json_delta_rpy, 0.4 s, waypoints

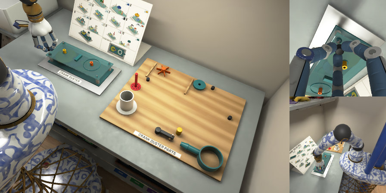R 397 194 97, 0 -1 -100, 100 2 0, 12, tips 0 -10 147, 13 8 147, -14 8 147. Base. Camera -101 -532 785, 56 24 -79, 48 -87 7

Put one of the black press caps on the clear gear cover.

{"arm": {"position": {"x": 0.6, "y": -0.8, "z": -3.3}, "rotation": {"roll": 0.3, "pitch": -0.1, "yaw": 0.0}, "grip": 0.00, "thumb": {"thumb_x": 0.0, "thumb_y": 3.8, "thumb_z": -2.1}, "index": {"index_x": -4.8, "index_y": -2.4, "index_z": -2.1}, "middle": {"middle_x": 4.6, "middle_y": -2.8, "middle_z": -2.0}}, "base": {"forward": 0.2, "left": 0.2, "turn_left": 0.0}}
